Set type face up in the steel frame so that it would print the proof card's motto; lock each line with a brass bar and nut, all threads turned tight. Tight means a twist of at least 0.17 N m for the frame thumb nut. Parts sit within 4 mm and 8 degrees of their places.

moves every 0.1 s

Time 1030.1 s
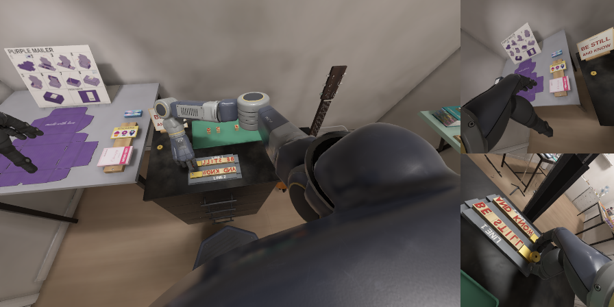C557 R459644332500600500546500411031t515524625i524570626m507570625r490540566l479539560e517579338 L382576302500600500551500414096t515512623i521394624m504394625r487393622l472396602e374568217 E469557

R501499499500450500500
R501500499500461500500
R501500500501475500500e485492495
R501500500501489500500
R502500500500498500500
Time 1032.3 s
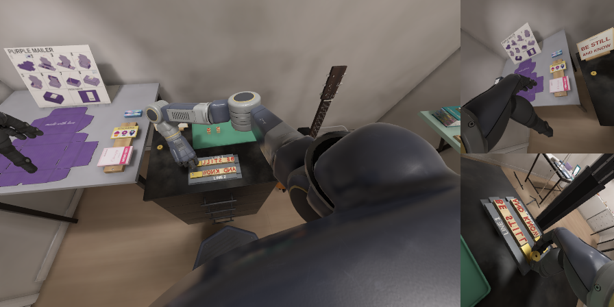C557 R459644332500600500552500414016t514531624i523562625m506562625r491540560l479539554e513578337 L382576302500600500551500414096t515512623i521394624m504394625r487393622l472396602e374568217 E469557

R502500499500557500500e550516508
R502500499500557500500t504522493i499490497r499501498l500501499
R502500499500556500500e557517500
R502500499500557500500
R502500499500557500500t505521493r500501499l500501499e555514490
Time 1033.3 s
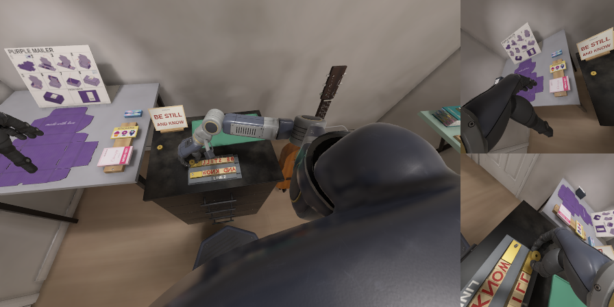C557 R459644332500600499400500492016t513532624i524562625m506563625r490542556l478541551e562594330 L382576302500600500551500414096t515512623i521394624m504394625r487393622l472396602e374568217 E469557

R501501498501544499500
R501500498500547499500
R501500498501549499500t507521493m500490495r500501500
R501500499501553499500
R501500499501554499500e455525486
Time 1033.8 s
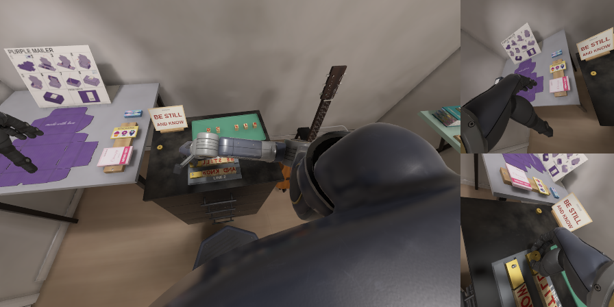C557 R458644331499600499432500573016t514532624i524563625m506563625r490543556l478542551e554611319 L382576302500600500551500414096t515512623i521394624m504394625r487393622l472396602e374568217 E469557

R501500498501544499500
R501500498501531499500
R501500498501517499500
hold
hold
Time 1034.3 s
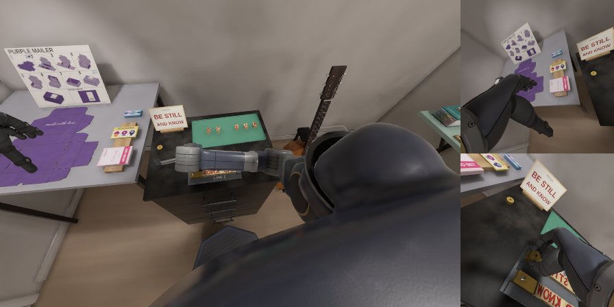C557 R458644331499600500476500597016t515532624i525563625m506563625r490543556l478542551e541616316 L382576302500600500551500414096t515512623i521394624m504394625r487393622l472396602e374568217 E469557

R501499499501498498500t503514495i498491497m500493497
R501499499501495498500t501504499i499497499m500498499
R501500499500486499500t500499500i500501500m500501500e513495505
R502500499500474500500t500498500i500502500m500502500
R502500499500460500500t500497500i500503500m500503500e537487509
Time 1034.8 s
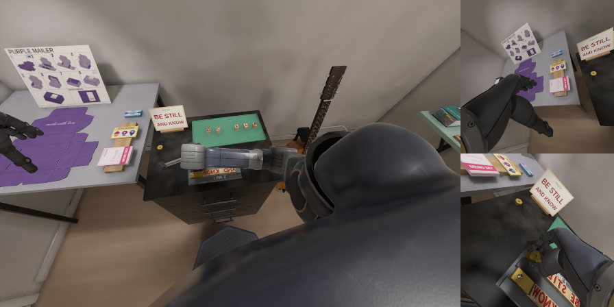C557 R459644331500600500455500589020t515530624i525565626m506565625r490543556l478542551e547614317 L382576302500600500551500414096t515512623i521394624m504394625r487393622l472396602e374568217 E469557

R501500499500450500500t500495500i500504500m500504500
R501500500500448500500t500494500i500505500m500506500r500500503l500499501
R502499500500450500500t500496500i500503500m500505500r500499504l501498505e526462523
R502499501500453500500i499501500m500502500r500498507l500498504
R501500501499456500500m500499500
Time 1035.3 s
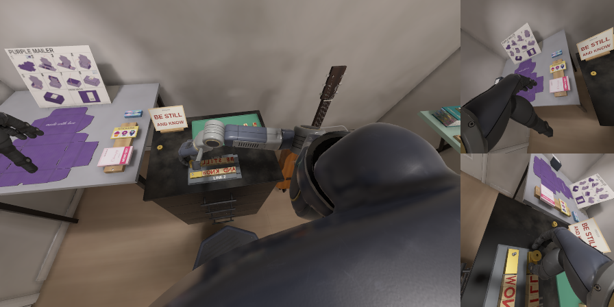C557 R459644331501600500401501517032t515524624i524570626m506572625r490542560l478540554e562598328 L382576302500600500551500414096t515512623i521394624m504394625r487393622l472396602e374568217 E469557

R500499501499458501500r499500503l500499505
R500499501500457501500r500500502
R500499500500456500500r500500502
R500499499500452500500r500499502
R500499499500447500500
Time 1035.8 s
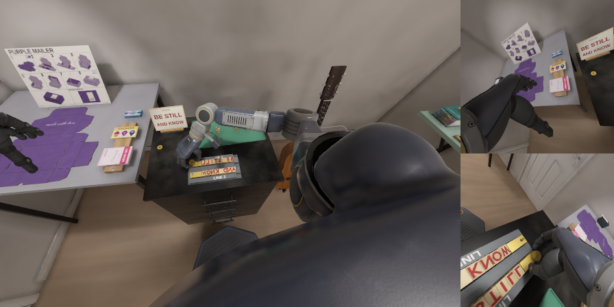C557 R459645332501600500422501438031t515524624i524570626m506570625r490541565l478539559e552590336 L382576302500600500551500414096t515512623i521394624m504394625r487393622l472396602e374568217 E469557

R500499499499445500500r500499501
R499499499499444500500e443483508
R499499499500443501500
R500499499500443501500e442481498
R501500499501444500500
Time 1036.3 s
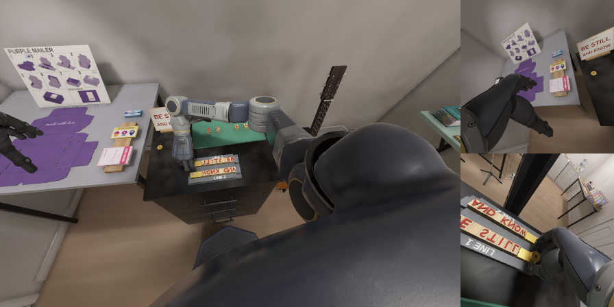C557 R458644332500600499517499401031t515524624i524570626m506570625r490540566l478539559e523582338 L382576302500600500551500414096t515512623i521394624m504394625r487393622l472396602e374568217 E469557

R501500500501444500500e453484489
R501500500500450500500
R501499500500461499500
R502500499501475499500e485492495
hold
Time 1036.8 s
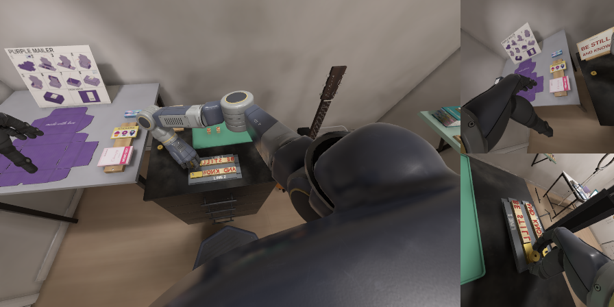C557 R458644332501600500583499444031t515524624i524570626m506570625r490540566l478539559e506575334 L382576302500600500551500414096t515512623i521394624m504394625r487393622l472396602e374568217 E469557

R502500500500498501500
hold
hold
Rt500505500i500494500m500496501
hold
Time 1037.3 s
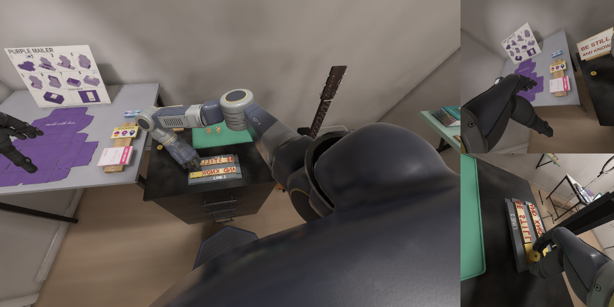C557 R458644332500600500584500446030t515524624i524569626m506569625r490540566l478539559e506575334 L382576302500600500551500414096t515512623i521394624m504394625r487393622l472396602e374568217 E469557

Rt500505500i500494500m500495500
Rt500504500i500494500m500494500
Rt500499500i500494500m500494500
Rt500499500i500499500m500495500
Rt500504499i499496499m500498499
Rt501514496i499493497m500496497r500500498l501501499
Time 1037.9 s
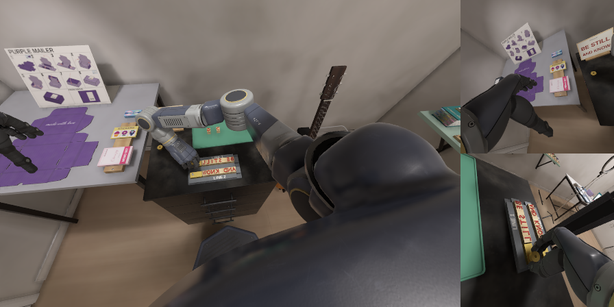C557 R458644332500600500584500445019t515528624i524562626m506562626r490540566l478539559e506575335 L382576302500600500551500414096t515512623i521394624m504394625r487393622l472396602e374568217 E469557

Rt502521494i498489496m500493496r500500497l501501497
Rt501516495i499491497m500494497
R501499499500506500500t501515496r500500497
R501499500500516500500r500500497l501500498
R502499500500531500500l501501498
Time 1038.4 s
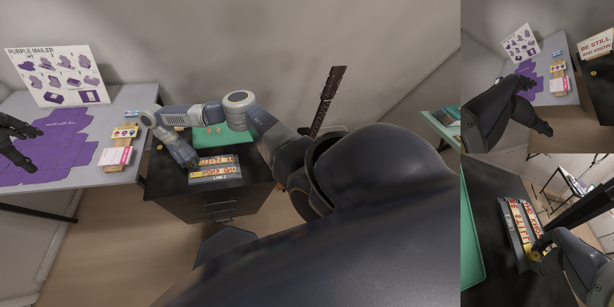C557 R458644332500600500573500432017t514530624i525562626m506562625r490540561l479540556e507576335 L382576302500600500551500414096t515512623i521394624m504394625r487393622l472396602e374568217 E469557

R502499500500545500500m500493497r500500497l500500498e528511508
R502499500500554500500t503514496l500500498
R502500500500556500500r500501497l500500498e549516508
R502500499500557501500t504517495i498490497m499492497l500501498
R503499499501557500500t504519494i498489496m499491496r500501498l500501498e558517500
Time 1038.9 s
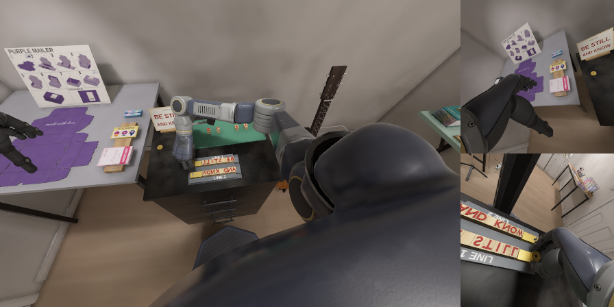C557 R458644332500600500479500402016t514530624i525561626m506562625r490541558l479540552e530584339 L382576302500600500551500414096t515512623i521394624m504394625r487393622l472396602e374568217 E469557

R503499500500557500500t505521493i497489496m499490496r500501498
R503500499500557500500l500501499e555514490
R503500499500555500500r499501499
R503500499501551501500i498488496r499502499
R502500498501547501500e529516483
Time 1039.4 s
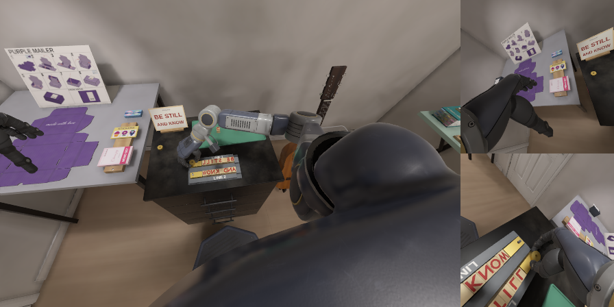C557 R459644332500600500406500467016t514531624i524562626m506562625r490543556l478542551e557592333 L382576302500600500551500414096t515512623i521394624m504394625r487393622l472396602e374568217 E469557

R502500498500544500500
R502500498500543499500e509520484
R502500498501543499500
R502500498501546500500
R502500498501549500500
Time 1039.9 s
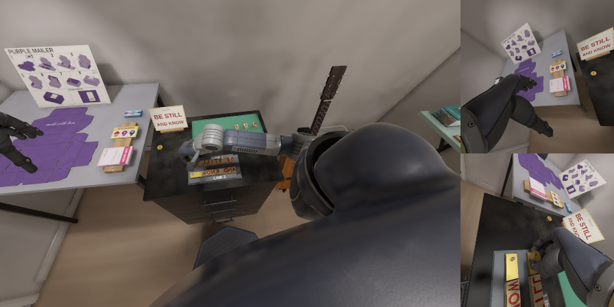C557 R459644332499600499413500550016t514531624i524562626m506562625r490543556l478542551e561605323 L382576302500600500551500414096t515512623i521394624m504394625r487393622l472396602e374568217 E469557

R501499498501553499500
R501499498501554499500e454524487
R501499498501544499500
R501499498501531499500
R501499498501517499500
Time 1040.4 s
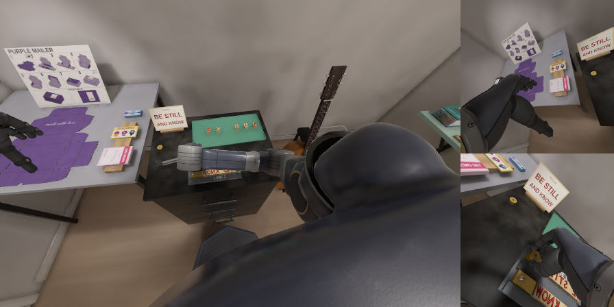C557 R459644332499600500473500596016t515531624i524562626m506562625r490543556l478542551e542616316 L382576302500600500551500414096t515512623i521394624m504394625r487393622l472396602e374568217 E469557

hold
hold
R502499498500498499500t503514496i498490497m500493497
R502499498500495499500t501504499i499497499m500498499
R501499498500485499500t500499500i500501500m500501500e513496504
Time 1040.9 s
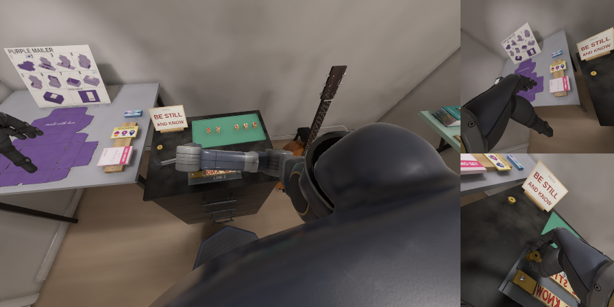C557 R459644331500600500470500595018t515530624i524563626m506563625r490543556l478542551e541616315 L382576302500600500551500414096t515512623i521394624m504394625r487393622l472396602e374568217 E469557

R501499498500474500500t500498500i500502500m500502500
R502500499500460500500t500497500i500503500m500503500e537487509
R502500499500449500500t500496500i500504500m500504500
R502500499500447500500t500495500i500506499m500506500r500499502l500500503e537469520
R501500500500450500500r500498506l500499504
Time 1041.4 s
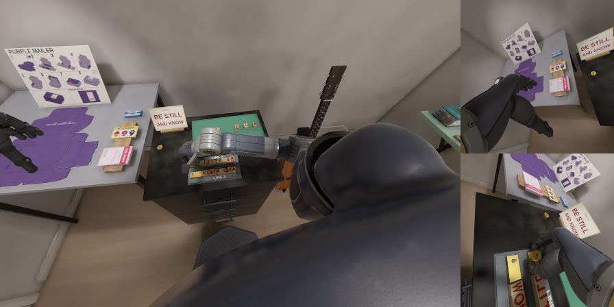C557 R459645331501600500409501542029t515525624i524569626m506569626r490542557l478542552e559607322 L382576302500600500551500414096t515512623i521394624m504394625r487393622l472396602e374568217 E469557

R501500500500453500500i500502499r500498504l501498506
R501499501500455501500m501500500r500498506l501499503
R501498501500456501500r500499505
R500498501499456501500l500500502
R499499500499455500500m500499500
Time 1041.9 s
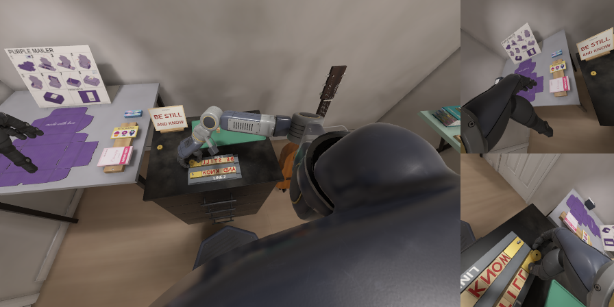C557 R459644332501600500408500460031t515524624i524571625m507570625r490540565l478540557e559592333 L382576302500600500551500414096t515512623i521394624m504394625r487393622l472396602e374568217 E469557

R499500499500452500500r500500501
R500500499500447500500r500500501
R500499499500444500500l501500501e447484512
R500499499500444501500
R500499499500444501500e441481503
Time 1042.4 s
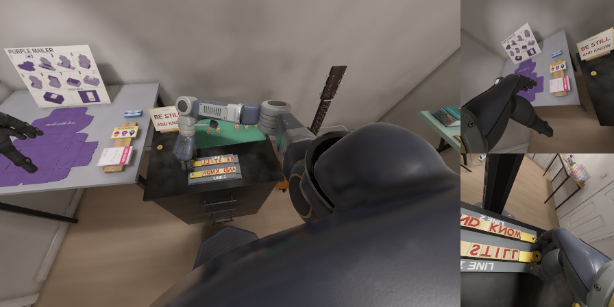C557 R459645332500600500486500401031t515524624i524571625m507570625r490540566l479540559e534586338 L382576302500600500551500414096t515512623i521394624m504394625r487393622l472396602e374568217 E469557

R500499499500444500500l500499501
R500499499500444500500
R501500499500444500500e452483490
R501500499501451500500
R501499500501462500500
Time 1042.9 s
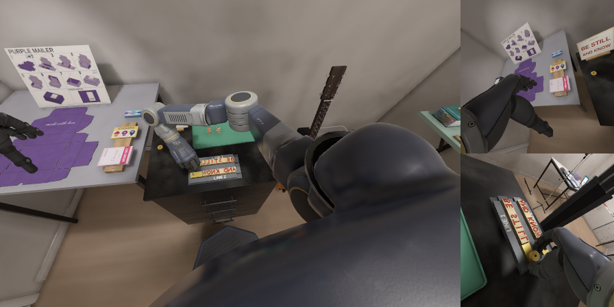C557 R458644332500600500575500434031t515524624i524571625m507570625r490540566l478539560e509577335 L382576302500600500551500414096t515512623i521394624m504394625r487393622l472396602e374568217 E469557

R502499500501476499500
hold
R502500500500498500500
hold
Rm500499500
R501500499t500504501i499496501m500495500
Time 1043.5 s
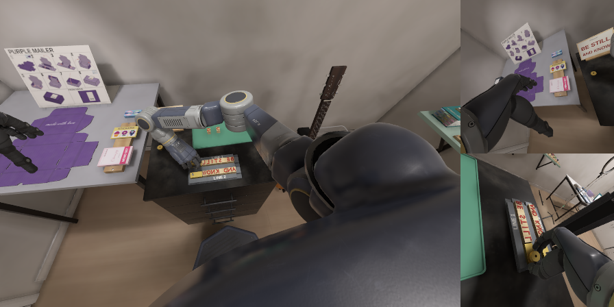C557 R458644332500600500584500446031t515524624i524571625m507569625r490540566l478539560e506576334 L382576302500600500551500414096t515512623i521394624m504394625r487393622l472396602e374568217 E469557

Rm500495500
Rt500504500i500495500m500494500
Rt500506500i500493500m500494500
Rt500506500i500494500m500494500
Rt500502500i500494500m500499500
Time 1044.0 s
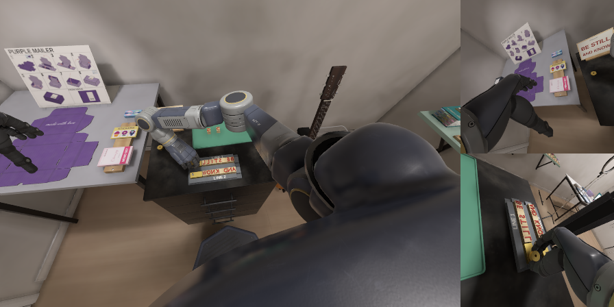C557 R458644332500600500584500446019t515529625i524564626m507563626r490540566l478539560e506576334 L382576302500600500551500414096t515512623i521394624m504394625r487393622l472396602e374568217 E469557

Rt500506498i499497499m499496498
Rt501514495i499494497m499493496r500500497l501500498
Rt502520493i498491496m499490495
Rt501516495i499492497m500492497r500500497l501501497
R502499499500507500500r500500497l501500497
R502499500500518500500t501514496r500500497
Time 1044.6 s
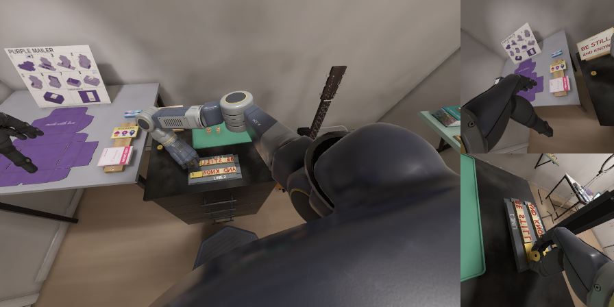C557 R458645332500600500582500442017t515530624i524563625m506562625r490540563l479540557e506576334 L382576302500600500551500414096t515512623i521394624m504394625r487393622l472396602e374568217 E469557

R502499500500533501500r500500497l500500498e516504507
R502499500500547501500r500500497l500500498
R502499500500554500500
R503500500500556500500t503517495i498492498m499491496r500501497l500501498e549517508
R503500499500557500500t503519494i498491498m499490496l500501498
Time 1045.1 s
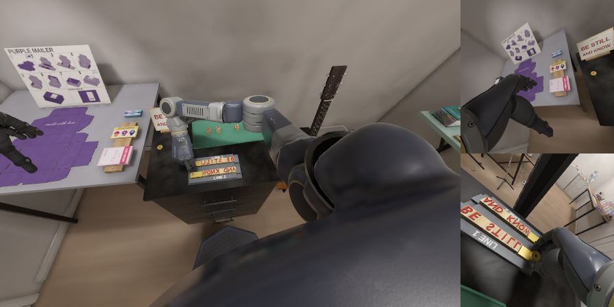C557 R458644332500600500509500400017t514530624i524562625m506562626r490540559l479540554e524582338 L382576302500600500551500414096t515512623i521394624m504394625r487393622l472396602e374568217 E469557

R503499499500557500500t504521493i498490497m499489495e558518499
R503500499500557501500r500501499l500501498
R503500499501557501500r500501499e555516489
R502499499501553500500l500501499
R502500499500548500500
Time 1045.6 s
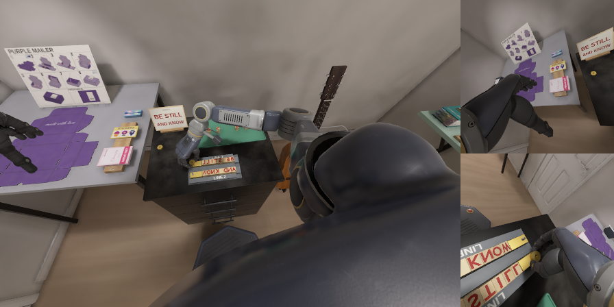C557 R459644332501600500418501443016t514531624i524562625m505562625r490541557l478541551e553591335 L382576302500600500551500414096t515512623i521394624m504394625r487393622l472396602e374568217 E469557

R502500499500545501500r499501499e529505489
R503500498501542500500
R503500498501541500500
R502500497501541500500
R501500497501544500500
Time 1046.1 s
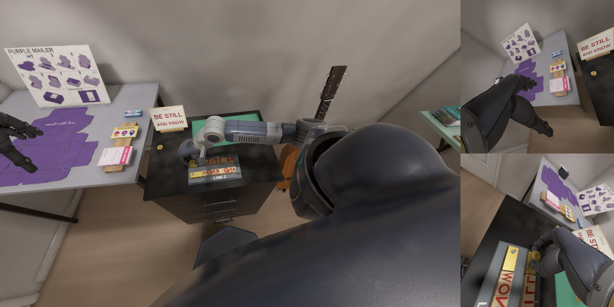C557 R459644332500600500402500521016t514532624i524563626m505562625r490542556l478541551e563597329 L382576302500600500551500414096t515512623i521394624m504394625r487393622l472396602e374568217 E469557

R501499498500547500500
R501499498500551500500
R501499498501554499500
R501499498501547499500e456519489
R501499498501535499500
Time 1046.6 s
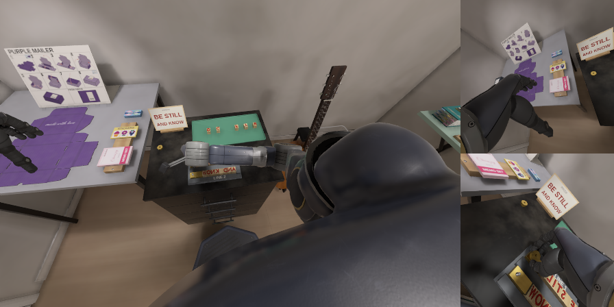C557 R459645332499600499458501591016t515531624i524563626m505562625r489542556l478541551e546613319 L382576302500600500551500414096t515512623i521394624m504394625r487393622l472396602e374568217 E469557

R501499498501520499500i498488496r500501500
R501499498501508499500
hold
hold
R501499498500498500500t503517495i498490497m500490496
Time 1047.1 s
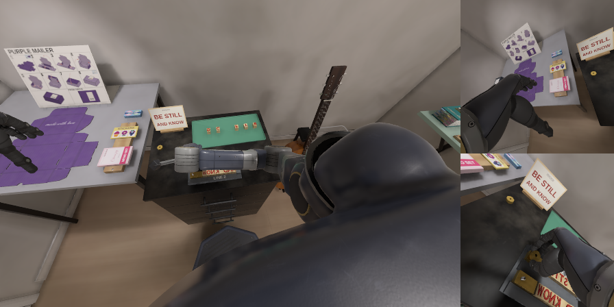C557 R459645331500600500476500597016t515531624i524563626m505562625r490543556l478542551e540615318 L382576302500600500551500414096t515512623i521394624m504394625r487393622l472396602e374568217 E469557

R501499499500495500500t501507498i499496499m500496499
R501499499500486500500t500499500i500501500m500501500
R502499498501474499500t500498500i500502500m500502500e524492506
R501500498500459499500t500497500i500503500m500503500
R501500499500449500500t500496500i500503500m500504500e542476515
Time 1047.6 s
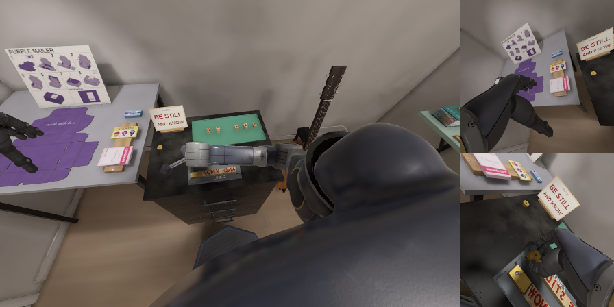C557 R459645331501600500440501580021t515529624i524566626m505565626r490543556l478542551e551611320 L382576302500600500551500414096t515512623i521394624m504394625r487393622l472396602e374568217 E469557

R502499499500448501500t500495500i500505500m500506500r500498503l500499503
R502499500500450500500i500504499m501505499r500497504
R501499501499453500500i500502499m501503499r500498506l501498506
R501499501499456500500m501500500r500500504
R500499501500458501500t500499500r500500503l500500503
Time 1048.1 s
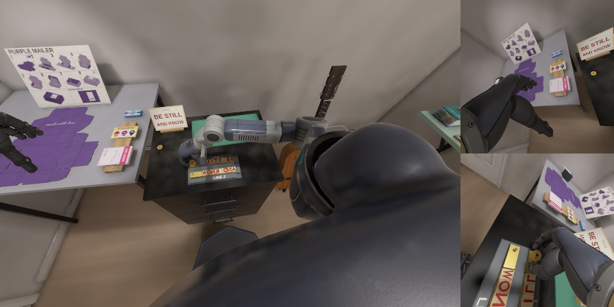C557 R459645331501600500400501501031t515524624i524570625m506571625r490540562l478539556e562592331 L382575302500600500551500414096t515512623i521394624m504394625r487393622l472396602e374568217 E469557

R499499501500458501500r500500502l500500502
R500499500499457501500r500500502
R500499499499454500500r500500502
R500499499500449500500r500500502l501500501
R500499499500445501500l501500501e448487511
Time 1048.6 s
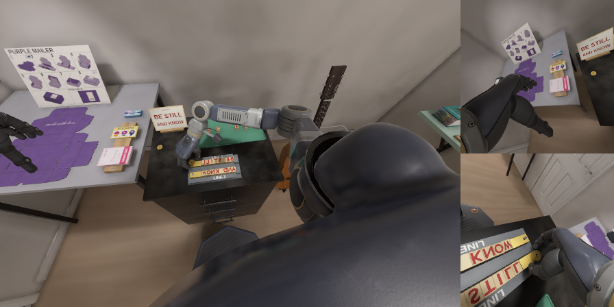C557 R459645332501600500434501425031t515524624i524570625m506570626r490540565l478539558e547588337 L382575302500600500551500414096t515512623i521394624m504394625r487393622l472396602e374568217 E469557

R500499499500443501500
R500499499500443500500e439482503
R500500499500444500500
R500499499501444500500e444483493
R501499499501444500500
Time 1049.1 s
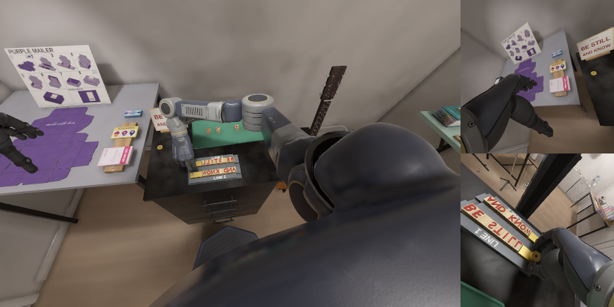C557 R458645332500600500535500406031t515524624i524570625m506570626r490540566l479539559e518579338 L382576302500600500551500414096t515512623i521394624m504394625r487393622l472396602e374568217 E469557

R501500499500449500500e461486489
R501500499500460499500
R501499500501474500500
R502500500500488500500
R502500500500497500500
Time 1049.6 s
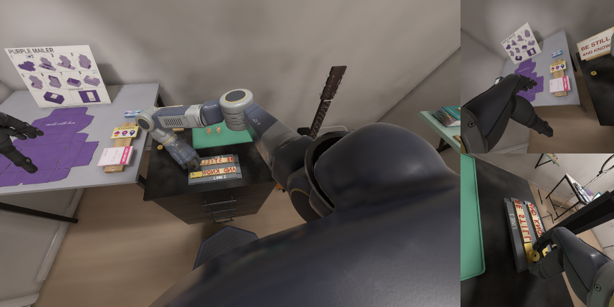C557 R458644332500600500584500446031t515524624i524570625m506570626r490540566l479539559e506575334 L382576302500600500551500414096t515512623i521394624m504394625r487393622l472396602e374568217 E469557

R502500500
hold
Rt500505500i500496500m500494499
hold
Rm500495500
Rt500504500i500496500m500496500
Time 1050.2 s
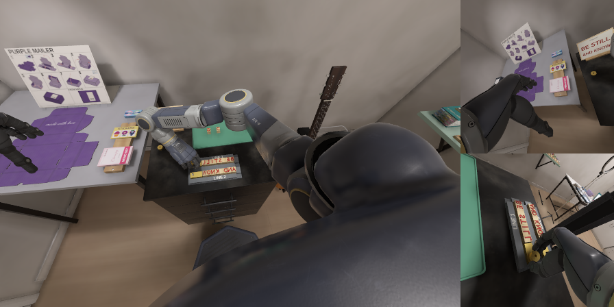C557 R458645332500600500584500445022t515528624i524566625m506564625r490540566l479539559e506575334 L382576302500600500551500414096t515512623i521394624m504394625r487393622l472396602e374568217 E469557

Rt500504500m500496500
Rt500499500i500496500m500495500
Ri500496500m500501500
Rt500504499i499500500m500498499
Rt501513497i499497499m499495498r500500499l500500499
Rt501518495i499494498m499492497r500500497l500500497
R501500499500505500500t501516496
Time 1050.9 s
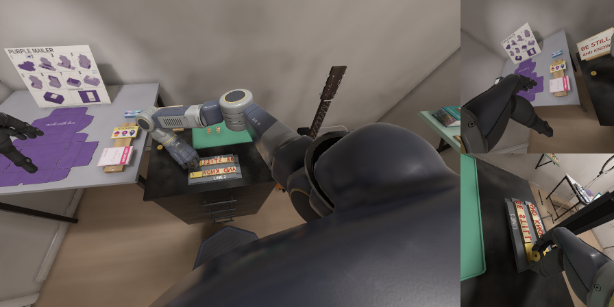C557 R458645332500600500583500445017t515530624i524563625m506562625r490540564l479539557e506575334 L382576302500600500551500414096t515512623i521394624m504394625r487393622l472396602e374568217 E469557

R502499499500515500500i499493498r500500497
R502499499500529500500t501514496r500500497l501501498e514506505
R502500499500544500500l501501498
R502500500500553501500r500500497l501501498e538512511
R502500500500556501500t502517495i499493498m500492497r500501497l500500498
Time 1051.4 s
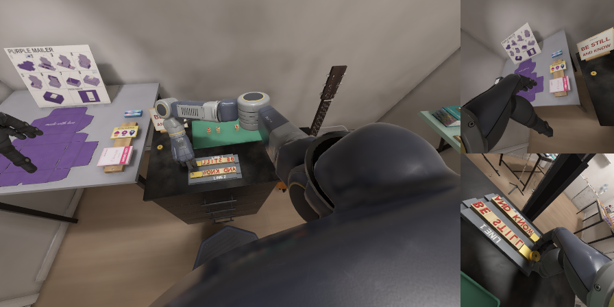C557 R458645332500600500524500403017t514530624i524563625m506562625r490540560l479540554e517579338 L382576302500600500551500414096t515512623i521394624m504394625r487393622l472396602e374568217 E469557

R503500499500557500500t503519494i499492497m500491496l500500498
R503500499500557500500t503521493i499491497m500490496r500501497l500500498e558517501
R502500499500557500500t504521493l500501498
R503500499500557500500r500501498e556514491
R503500499500555500500
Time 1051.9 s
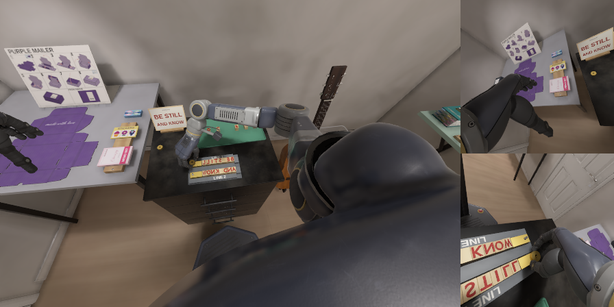C557 R459644332500600500426500433016t513531624i524562625m506562625r490542557l478541551e548588337 L382576302500600500551500414096t515512623i521394624m504394625r487393622l472396602e374568217 E469557

R502500499500550500500
R502500498501546500500
R502500498501543500500e519514486
R502500498501541500500
R502500497501541500500t505519494i498491497m500488495r500501499
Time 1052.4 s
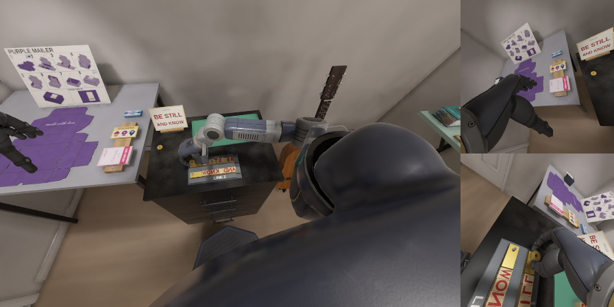C557 R459644332500600500401500511016t514532624i524563625m506563626r490542556l478541551e563594330 L382576302500600500551500414096t515512623i521394624m504394625r487393622l472396602e374568217 E469557

R502500497501543499500
R501500498500546499500
R501500498500551499500
R501500498501554499500
R500500498502548499500
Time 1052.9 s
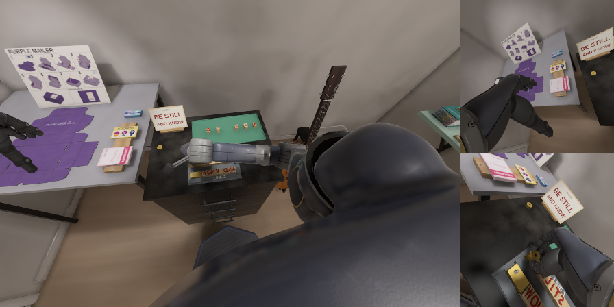C557 R458645332499600499449501586016t515531624i524563625m507562625r490543556l478541551e551612319 L382576302500600500551500414096t515512623i521394624m504394625r487393622l472396602e374568217 E469557

R501500498501537499500e462511493
R501500498501522499500
R501500498501509499500
hold
hold
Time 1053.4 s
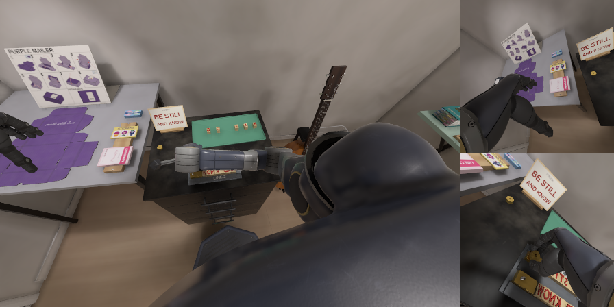C557 R459645331499600500476500597016t515531624i524563625m507562625r490543556l478541551e541615317 L382576302500600500551500414096t515512623i521394624m504394625r487393622l472396602e374568217 E469557

R501499498500498499500t503518494i498491497m499489495
R501499498500495499500t501508498i499496499m499495498
R501500498501486500500t500499500i500501500m500501500
R501500498501474500500t500498500i500502500m500502500e524493505
R501500499500459499500t500497500i500503500m501503500
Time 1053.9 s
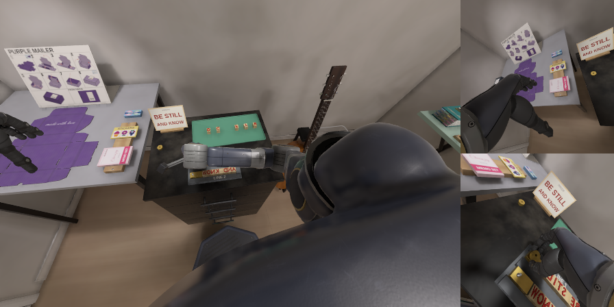C557 R459645331500600500448500586021t516530624i524566625m506565626r490543556l478541551e547614318 L382576302500600500551500414096t515512623i521394624m504394625r487393622l472396602e374568217 E469557

R501500499500449499500t500496500i500503500m501503500e541475515
R501500499500448500500t500495500i500505500m500506500r500498502l500499502
R502500500499450500500m500505499r500498506l500499503
R501499500499453501500i500501500m499504499r500499504
R501499501500456501500m500501500r500499503l501499505
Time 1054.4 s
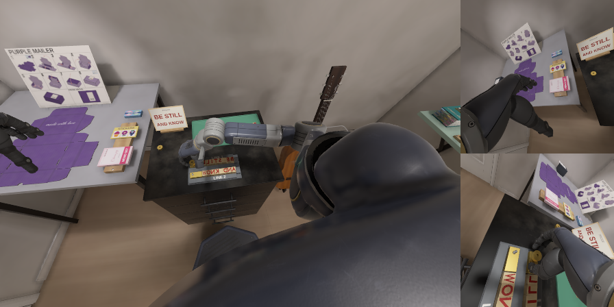C557 R459645331501600500400501509031t515525624i524570625m506571625r490541560l478540554e562597328 L382576302500600500551500414096t515512623i521394624m504394625r487393622l472396602e374568217 E469557

R501499502500458501500i500499500r500499505
R500499501500458501500m500499500l501499504
R499499500500457500500m500499500
R499499499500454500500r500500502l500500502
R500499499499448500500
